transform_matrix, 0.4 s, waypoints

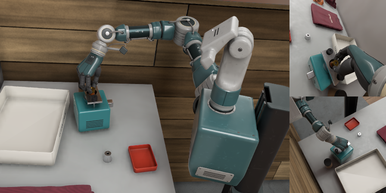R 521 -258 171, -1 1 -100, 38 93 1, 15, tips 15 28 124, 25 60 125, 5 57 124, -9 40 59, -21 40 54. Base. Camera 183 781 953, 9 -80 -59, -98 -19 11
matrix: -0.926 0.378 -0.007 0.521 0.378 0.926 0.013 -0.258 0.011 0.009 -1.000 0.171; gripper: 0.015; thumb: 0.015 0.028 0.124; index: 0.025 0.060 0.125; middle: 0.005 0.057 0.124; ring: -0.009 0.040 0.059; little: -0.021 0.040 0.054
base: 0.000 0.000 0.000

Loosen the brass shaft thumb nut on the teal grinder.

matrix: -0.860 -0.510 -0.010 0.518 -0.510 0.860 0.010 -0.256 0.003 0.014 -1.000 0.171; gripper: 0.001; thumb: 0.020 0.048 0.118; index: 0.023 0.051 0.122; middle: 0.006 0.052 0.122; ring: -0.010 0.041 0.058; little: -0.021 0.041 0.051
base: 0.000 0.000 0.002
